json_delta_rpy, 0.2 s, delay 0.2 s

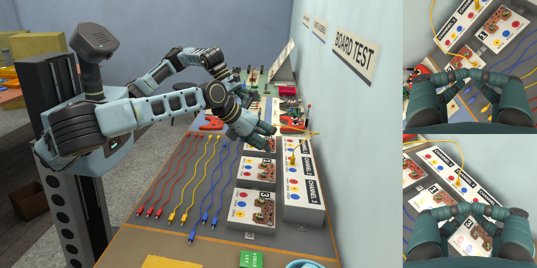R 626 -91 181, 66 33 -68, 63 -73 26, 0, tips 19 -4 109, 19 8 109, -19 17 131, -19 -17 131. L 534 177 169, 54 -16 -82, -66 -68 -30, 0, tips 19 4 109, 19 -8 109, -19 -17 131, -19 17 131. Base. Camera 612 -814 539, -21 88 -43, 97 22 -1

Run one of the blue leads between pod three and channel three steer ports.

{"right": {"position": {"x": -17.4, "y": -25.1, "z": -8.3}, "rotation": {"roll": -5.6, "pitch": 4.1, "yaw": 4.1}}, "left": {"position": {"x": -5.3, "y": 3.2, "z": -4.5}, "rotation": {"roll": 4.0, "pitch": 3.2, "yaw": -3.1}}}
